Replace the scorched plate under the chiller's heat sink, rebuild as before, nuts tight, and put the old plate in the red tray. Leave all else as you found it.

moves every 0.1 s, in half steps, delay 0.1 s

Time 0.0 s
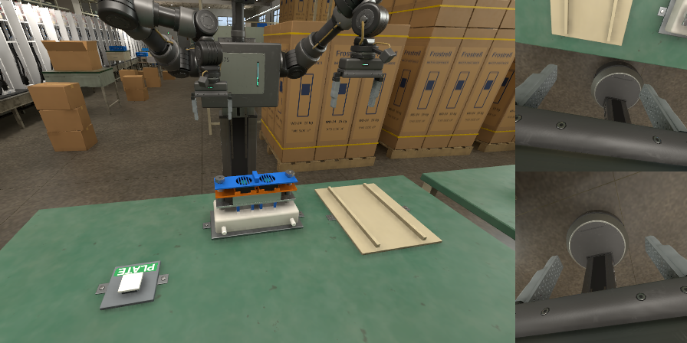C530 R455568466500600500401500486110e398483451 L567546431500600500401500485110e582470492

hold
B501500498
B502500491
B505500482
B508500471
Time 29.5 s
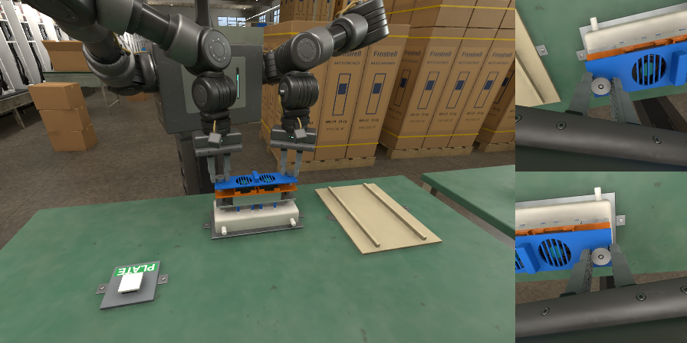C530 R473584383500600500409500459024e426484357 L519584393500600500401500514024e563494430

hold
R500490500498496499500 L501488503499496497500
hold
hold
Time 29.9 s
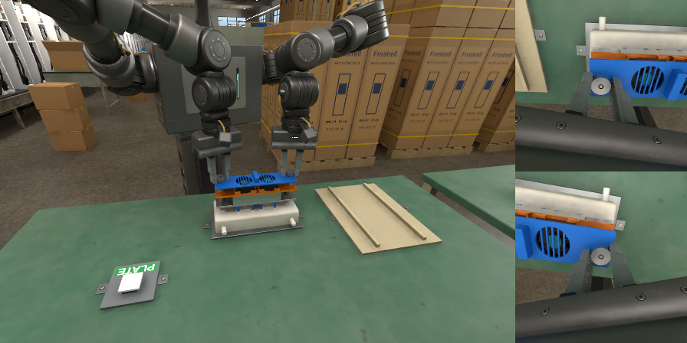C530 R473584383500600500417500444024e426484357 L519584393500600500400500497024e564495430

L501488503500500500500
hold
L500488500
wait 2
R500494500500502500511 L500494500500502500511
R500498500 L499498502
hold
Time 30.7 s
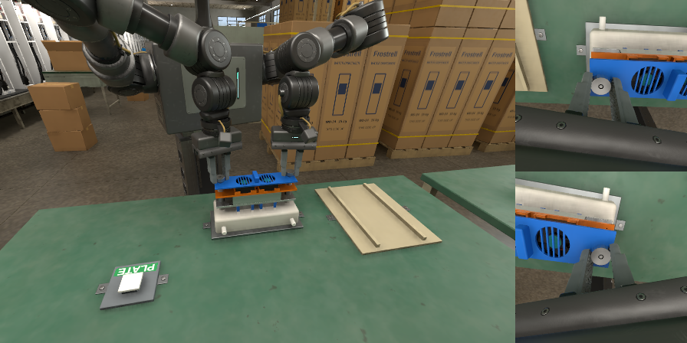C530 R473584383500600500417500444024e426484357 L519584393500600500400500497024e564495430

R498502499498506499500 L502498501500506500500
R498502499500530500500 L502500501500532500500
R500502500500562500500 L500502500500564500500
R500500500500596500500 L499500502500596500500e491484501
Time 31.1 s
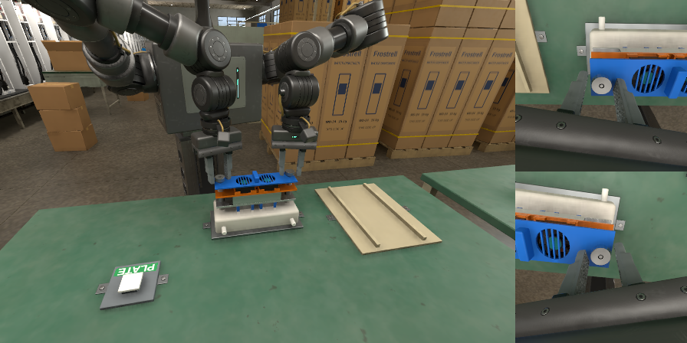C530 R473584383500600500413500450035e425484357 L520584393500600500400500504035e564495430

R500500500500616500500 L500500500500614500500
R500498500500624500500e499502497 L500498500500624500500
R500500500500626500500 L498500499500626500500
R500498500500628500500 L500498500500628500500e490478504
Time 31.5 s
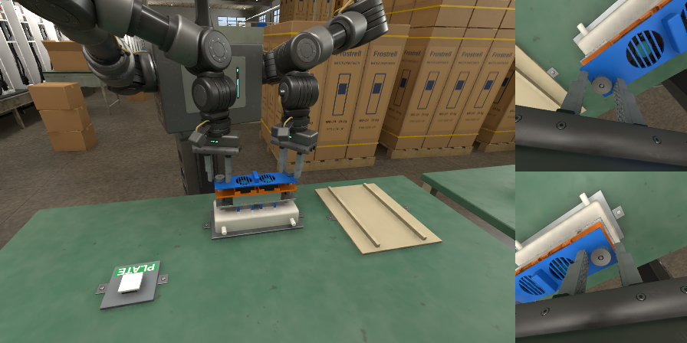C530 R473584383500600500402500519035e425486356 L520584393500600500428500569035e562492430

R499500502500628500500 L499500502500628500500
R499500502500628500500e500504500 L500498500500628500500
R499500502500628500500 L499498502500628500500
R500498500500626500500 L502498501500626500500e490478504
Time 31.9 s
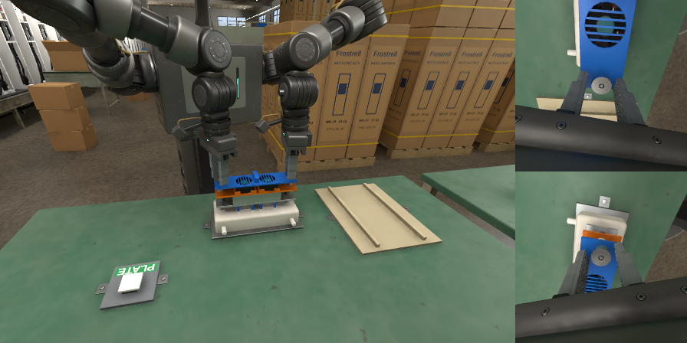C530 R473584383500600500451500587035e425487355 L519584393500600500506500600035e560488431

R500498500500628500500 L500498500499628502500
R500498500500628500500 L500500500500628500500
R500500500500628500500e501504498 L500500500500628500500e488480503
R500500500500626500500 L500500500500628500500
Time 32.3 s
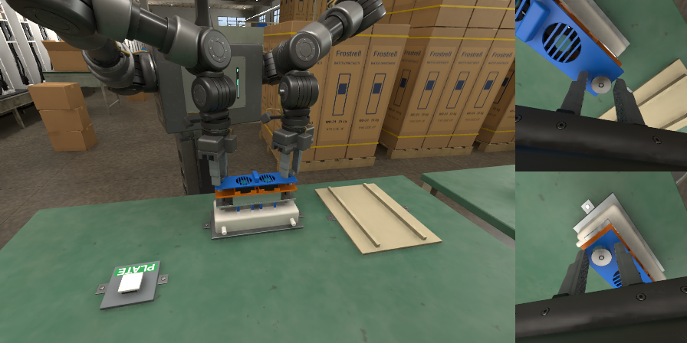C530 R473584383500600501534499594035e424489354 L520584393500600500579500561035e558485431

R500500500499628502500 L500498500500628500500
R499500502499628502500 L499498502500628500500e485480505
R500500500500628500500 L500500500499626502500
R500498500500626500500e498502499 L500500500499626502500
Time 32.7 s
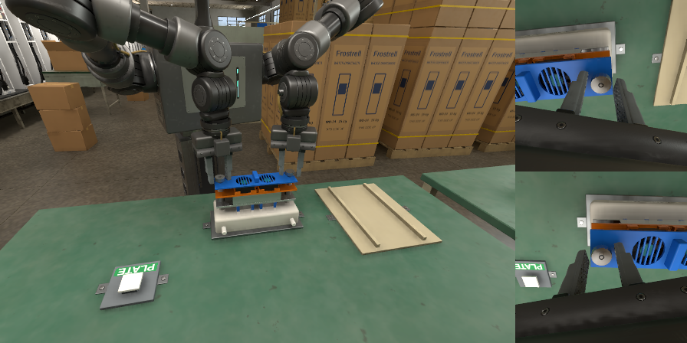C530 R473584383500600500594500535035e425490354 L520584393500600500598500479035e555481432

R500498500500628500500 L500498500500626500500
R502498501500626500500 L500498500500628500500e478478501
R500500500500628500500 L500500500500628500500
R500500500500626500500e501502498 L500500500500628500500e497498501
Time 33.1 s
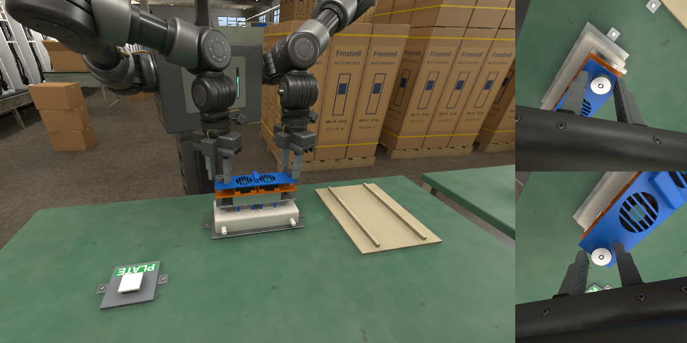C530 R473584383500600500588500452035e424491353 L520584393500600500548500412035e552478432

R500500500500626500500 L499500502500624500500
R500500500500610500500 L500500500500610500500
R500500500500590500465 L502500501500590500465
R497500501500554500500 L500498500500554500500
